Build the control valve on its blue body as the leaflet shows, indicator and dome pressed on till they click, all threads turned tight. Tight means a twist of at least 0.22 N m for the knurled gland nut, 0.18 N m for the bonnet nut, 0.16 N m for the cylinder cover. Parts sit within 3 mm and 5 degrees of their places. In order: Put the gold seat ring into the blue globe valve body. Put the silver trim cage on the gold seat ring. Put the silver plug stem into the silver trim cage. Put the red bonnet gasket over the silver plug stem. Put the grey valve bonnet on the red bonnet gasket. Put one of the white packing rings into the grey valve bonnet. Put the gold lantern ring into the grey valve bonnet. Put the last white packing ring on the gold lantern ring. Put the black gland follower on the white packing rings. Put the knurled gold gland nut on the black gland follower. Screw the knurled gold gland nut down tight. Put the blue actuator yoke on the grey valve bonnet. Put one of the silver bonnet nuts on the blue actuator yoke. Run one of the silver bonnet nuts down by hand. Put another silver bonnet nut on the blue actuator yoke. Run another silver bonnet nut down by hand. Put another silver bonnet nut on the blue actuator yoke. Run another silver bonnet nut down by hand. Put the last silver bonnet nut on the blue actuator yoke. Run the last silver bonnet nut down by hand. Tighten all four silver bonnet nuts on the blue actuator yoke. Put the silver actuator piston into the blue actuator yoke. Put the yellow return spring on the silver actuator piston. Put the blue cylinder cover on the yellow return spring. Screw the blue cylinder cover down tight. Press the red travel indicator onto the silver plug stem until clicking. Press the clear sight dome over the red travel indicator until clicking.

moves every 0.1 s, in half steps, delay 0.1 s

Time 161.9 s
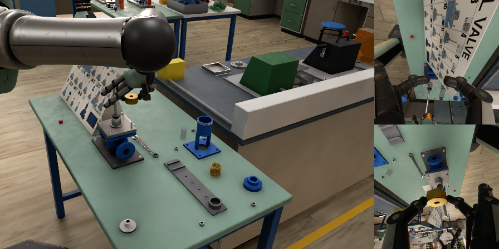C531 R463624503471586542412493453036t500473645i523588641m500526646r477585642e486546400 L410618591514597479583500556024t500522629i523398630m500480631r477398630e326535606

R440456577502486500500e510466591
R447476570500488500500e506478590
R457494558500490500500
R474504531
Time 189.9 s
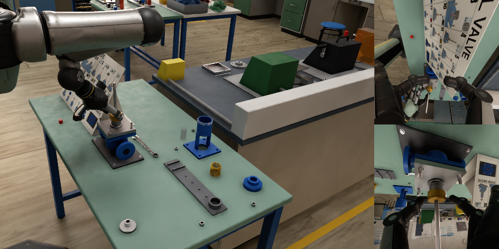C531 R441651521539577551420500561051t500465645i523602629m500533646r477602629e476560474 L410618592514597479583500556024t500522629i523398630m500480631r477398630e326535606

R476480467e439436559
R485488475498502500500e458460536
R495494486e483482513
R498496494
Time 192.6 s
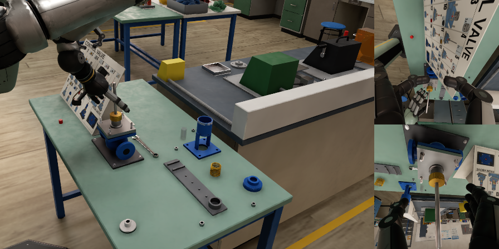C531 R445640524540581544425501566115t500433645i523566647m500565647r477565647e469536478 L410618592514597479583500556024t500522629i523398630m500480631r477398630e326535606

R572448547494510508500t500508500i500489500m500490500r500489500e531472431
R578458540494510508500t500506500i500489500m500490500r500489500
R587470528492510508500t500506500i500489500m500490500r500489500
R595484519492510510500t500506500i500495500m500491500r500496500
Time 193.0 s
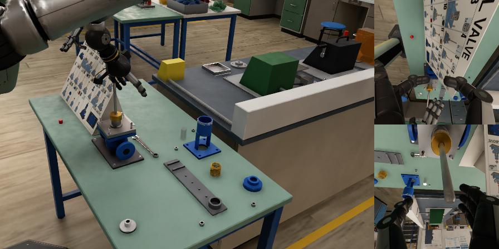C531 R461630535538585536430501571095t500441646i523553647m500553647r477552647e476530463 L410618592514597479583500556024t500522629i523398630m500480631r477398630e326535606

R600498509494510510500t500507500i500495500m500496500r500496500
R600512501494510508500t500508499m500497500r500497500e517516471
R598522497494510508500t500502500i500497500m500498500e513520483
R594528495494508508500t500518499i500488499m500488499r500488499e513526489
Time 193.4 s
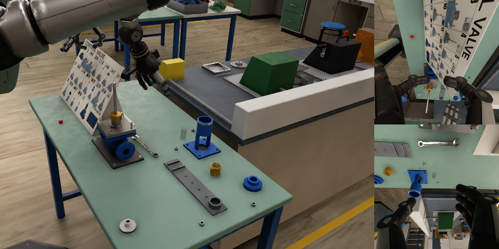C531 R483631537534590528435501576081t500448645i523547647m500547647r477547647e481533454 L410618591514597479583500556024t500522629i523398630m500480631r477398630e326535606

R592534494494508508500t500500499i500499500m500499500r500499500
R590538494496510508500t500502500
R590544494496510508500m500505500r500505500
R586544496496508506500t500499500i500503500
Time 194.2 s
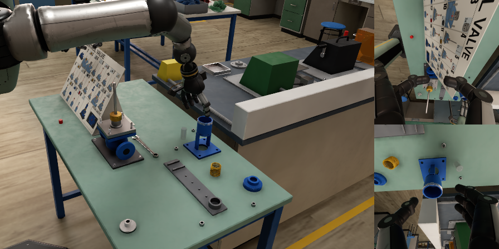C531 R521649537528594519443501582076t500452645i523546647m500546647r477546647e484548456 L410618592514597479583500556024t500522629i523398630m500480631r477398630e326535606

R528512497
R514508497
hold
hold
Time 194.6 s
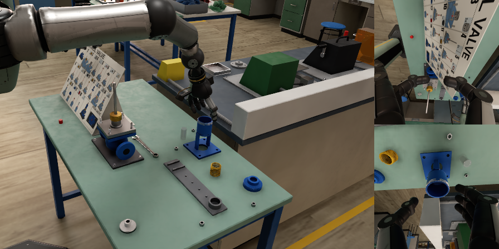C531 R526652537528594519443501582076t500452645i523546647m500546647r477546647e484551459 L410618592514597479583500556024t500522629i523398630m500480631r477398630e326535606

hold
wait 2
R498522500
R496544502
R496550500
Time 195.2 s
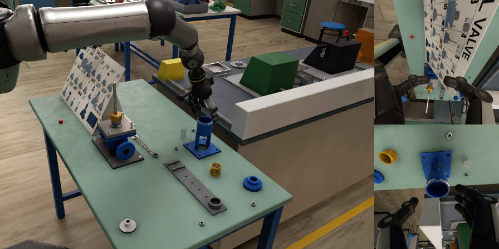C531 R526652537529594519443500582076t500452645i523546647m500546647r477546647e484552459 L410618592514597479583500556024t500522629i523398630m500480631r477398630e326535606

R498542498502502500500
R498528496
R498512496
hold
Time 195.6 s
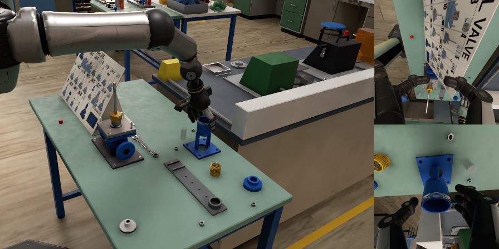C531 R526663538528594519444500583076t500452645i523546647m500546647r477546647e483559461 L410618592514597479583500556024t500522629i523398630m500480631r477398630e326535606

hold
R500498498
hold
Rt500502500i500498500m500498500r500498500
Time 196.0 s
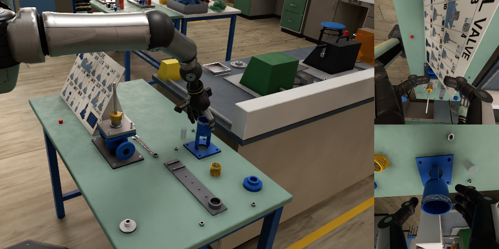C531 R526664538528594519444500583076t500452645i523546647m500546647r477546647e483559461 L410618592514597479583500556024t500522629i523398630m500480631r477398630e326535606

Rt500505500i500495500m500495500r500495500
hold
Rt500504500i500495500m500495500r500495500
Rt500504500i500495500m500495500r500495500
Rt500504500i500495500m500495500r500495500
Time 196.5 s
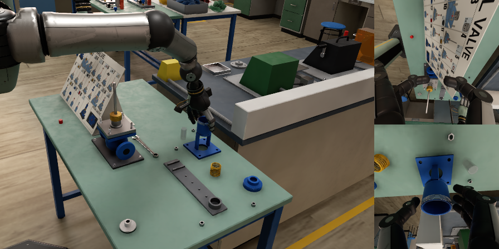C531 R526664538528594520444500583068t500456645i523541647m500541647r477542647e483559461 L410618592514597479583500556024t500522629i523398630m500480631r477398630e326535606

Rt500504500i500495500m500495500r500495500
Rt500505500i500495500m500495500r500495500
Rt500505500i500495500m500495500r500495500
Rt500505500i500495500m500495500r500495500
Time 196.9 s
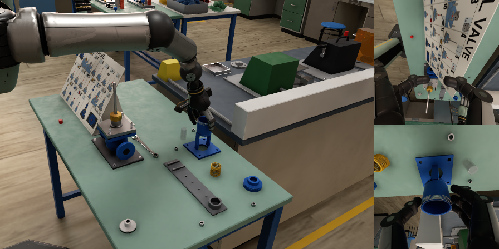C531 R526664538528594520444500583059t500459645i523536647m500537647r477537647e483559461 L410618592514597479583500556024t500522629i523398630m500480631r477398630e326535606

Rt500500499i500495500m500500499r500495500
Ri500495500r500495500
Ri500495500r500495500
Ri500495500r500495500
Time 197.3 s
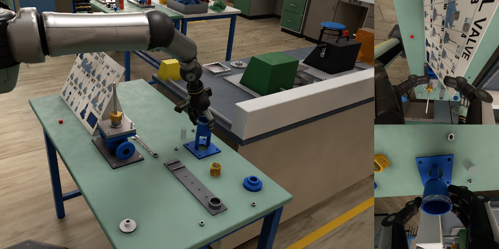C531 R526664538528594520444500583056t500462645i523531647m500535647r477531647e483559461 L410618592514597479583500556024t500522629i523398630m500480631r477398630e326535606

Ri500495500m500500501r500495500
Rt500500501i500500499r500495500
Ri500501500r500498500
Rt500512498i500494498m500494499r500495498
Rt500525494i500487497m500487497r500489496
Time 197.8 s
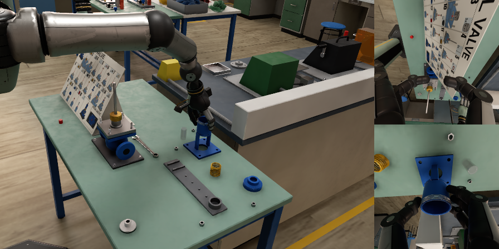C531 R526664538528594520444500583058t500461645i523528646m500536647r477526647e483559461 L410618592514597479583500556024t500522629i523398630m500480631r477398630e326535606

Rt500533489i500482495m500483496r500483494
Rt500531490
Rt500532490i500482495m500482497r500482495
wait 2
R498492496m500482496
R498486496
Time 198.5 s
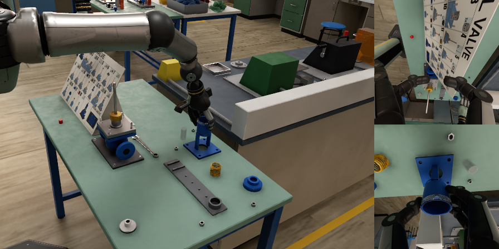C531 R526664538528594520444500583052t500464644i523526646m500534646r477524646e483559461 L410618592514597479583500556024t500522629i523398630m500480631r477398630e326535606

R500474498
R498464498
R498468498
R498476498
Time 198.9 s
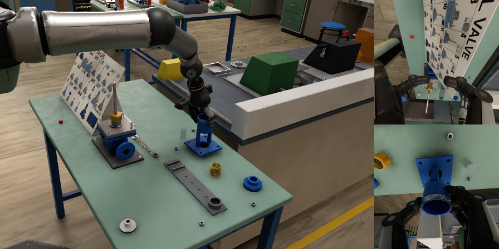C531 R526660538528594520444500583052t500464644i523525646m500534646r477524646e484557460 L410618592514597479583500556024t500522629i523398630m500480631r477398630e326535606

hold
hold
hold
R498496496
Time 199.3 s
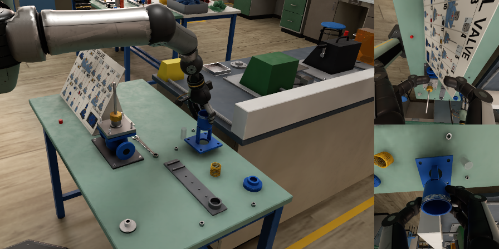C531 R526657538528594519444500583052t500464644i523525646m500534646r477524646e484555459 L410618592514597479583500556024t500522629i523398630m500480631r477398630e326535606

R496492494500498500500
R486478491500490500500
R475462489500480500500e505464480
R471454489500476500500
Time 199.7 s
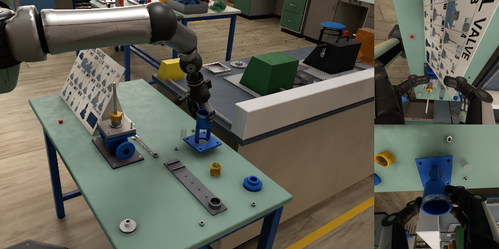C531 R524655537527594521439500579052t500464644i523525646m500534646r477524646e484554458 L410618592514597479583500556024t500522629i523398630m500480631r477398630e326535606

R469452486500476500500
R465450486500472502500
R461444486500468502500
R449432486500462502500
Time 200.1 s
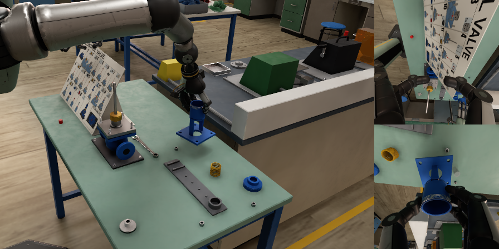C531 R518646535523594525426500568052t500464644i523525646m500534646r477524646e486544450 L410618592514597479583500556024t500522629i523398630m500480631r477398630e326535606

R437424487500456502500
R428422493498452502500e492448468
R424424498498450500500e487448479
R420430504500452500500e484452489
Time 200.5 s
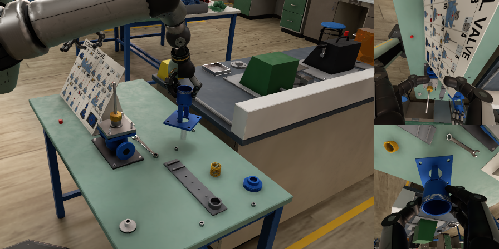C531 R503629533512594531407500536052t500464644i523525646m500534646r477524646e485534441 L410618591514597479583500556024t500522629i523398630m500480631r477398630e326535606

R417436510500452502500
R419436512498452502500
R419434514498452502500
R423428510500452502500
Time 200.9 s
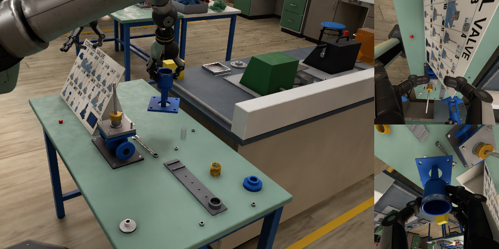C531 R485615535500595533400500500052t500464644i523525646m500534646r477524646e482524439 L410618592514597479583500556024t500522629i523398630m500480631r477398630e326535606

R426424506500450500500
R432422503500452500500e472454507
R436424499500454500500e470454509
R448434498500462500500
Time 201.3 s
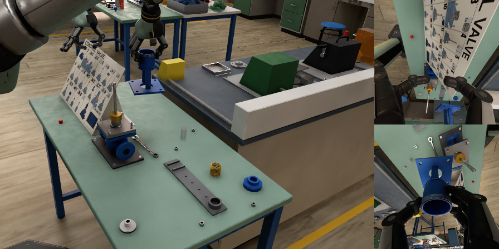C531 R469600537488595530407500464052t500464644i523525646m500534646r477524646e477514439 L410618592514597479583500556024t500522629i523398630m500480631r477398630e326535606

R460444498500470502500
R474462497500480502500
R484476497500488500500
R492488496
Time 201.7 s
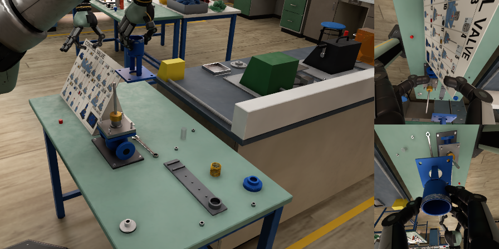C531 R461590537482595527416499446052t500464644i523525646m500534646r477524646e472508439 L410618592514597479583500556024t500522629i523398630m500480631r477398630e326535606

R498494496500498500500
hold
hold
R498496496
hold
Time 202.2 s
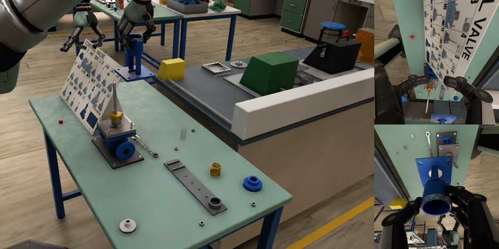C531 R461589537482595526417499444052t500464644i523525646m500534646r477524646e472507439 L410618592514597479583500556024t500522629i523398630m500480631r477398630e326535606

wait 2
R477498479
R454500460
R444500453
R444500453i500481494e501496472
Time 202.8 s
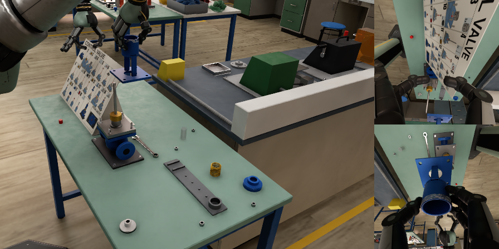C531 R456590533482595526417499444052t500464644i523525646m500534646r477524646e472507436 L410618592514597479583500556024t500522629i523398630m500480631r477398630e326535606

R452508462e501498478
R463520470500500502500e507508488
R479538483e512518501
R494550494e515522513
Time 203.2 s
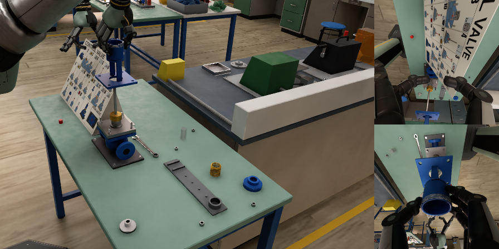C531 R446592525482595526417500444052t500464644i523525646m500534646r477524646e473507431 L410618591514597479583500556024t500522629i523398630m500480631r477398630e326535606

R500558496e517526519
R500556496e515526519
R498548494
R498536494
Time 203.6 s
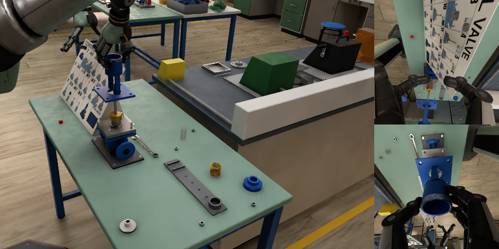C531 R445605524481595526417499444052t500464644i523525646m500534646r477524646e476513434 L410618592514597479583500556024t500522629i523398630m500480631r477398630e326535606

R498522496
R500510496
R500500498
hold
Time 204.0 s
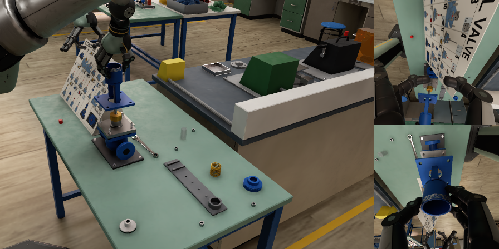C531 R445611524481595526417499444052t500464644i523525646m500534646r477524646e478516436 L410618592514597479583500556024t500522629i523398630m500480631r477398630e326535606

hold
hold
R500500496
R500504496
R500506496
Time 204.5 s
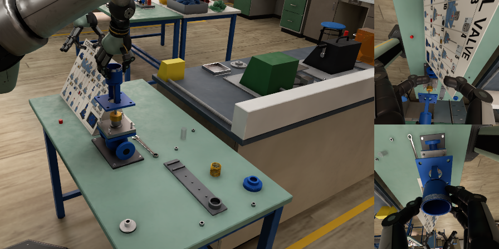C531 R445612524481595526417499444052t500464644i523525646m500534646r477524646e478516436 L410618592514597479583500556024t500522629i523398630m500480631r477398630e326535606

R498506496
R498506496
R498508496
hold
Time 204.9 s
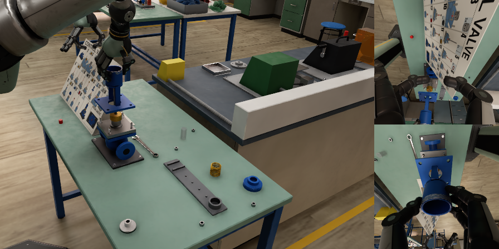C531 R445614524481595526417499444052t500464644i523525646m500534646r477524646e479517436 L410618592514597479583500556024t500522629i523398630m500480631r477398630e326535606

R500500498
hold
hold
hold
R500514500
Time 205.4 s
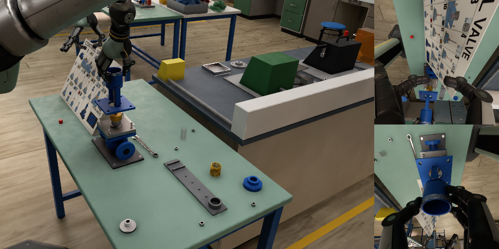C531 R445615524481595526417499444052t500464644i523525646m500534646r477524646e479518437 L410618592514597479583500556024t500522629i523398630m500480631r477398630e326535606

R502530502
R502528500
R502514498
hold
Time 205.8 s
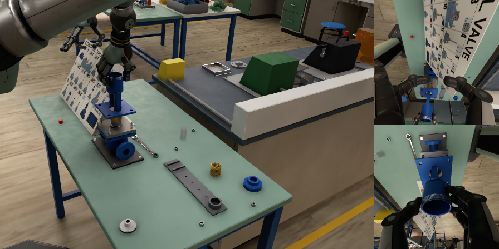C531 R445620525481595526417499444052t500464644i523525646m500534646r477524646e480521439 L410618592514597479583500556024t500522629i523398630m500480631r477398630e326535606

hold
R498496496
hold
hold
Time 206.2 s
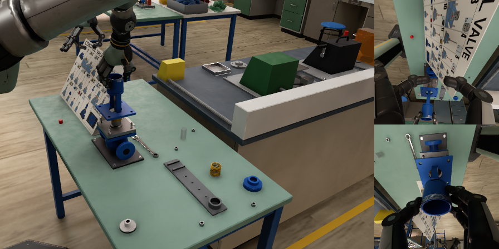C531 R445621525481595526417499444052t500464644i523525646m500534646r477524646e481521439 L410618592514597479583500556024t500522629i523398630m500480631r477398630e326535606

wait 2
R500500496500502498500
R500506496
R500508496500502500500
R500506496
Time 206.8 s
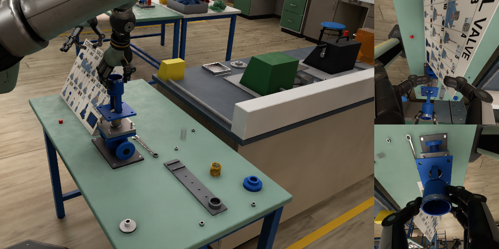C531 R445622525482595526416499445052t500464644i523525646m500534646r477524646e481522440 L410618592514597479583500556024t500522629i523398630m500480631r477398630e326535606

R500506496500502500500
R498506496e498500508
R498506496
R498506496
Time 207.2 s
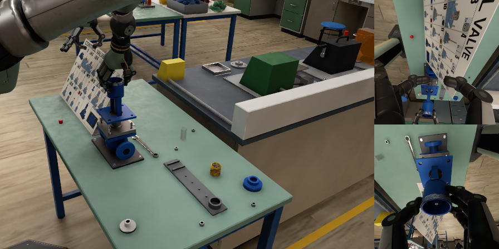C531 R446625525482595526416499446052t500464644i523525646m500534646r477524646e481523441 L410618592514597479583500556024t500522629i523398630m500480631r477398630e326535606

R500508496
R500508496
R500508496
R498506498
